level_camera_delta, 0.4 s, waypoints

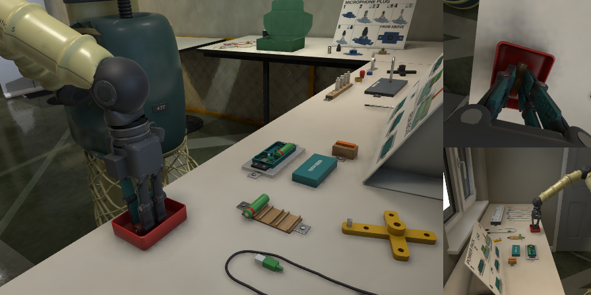R -154 357 505, 3 100 -3, 78 -4 -62, 17. Camera 388, -3 42 91, 100 6 0

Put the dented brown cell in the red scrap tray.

R500502501500500500515
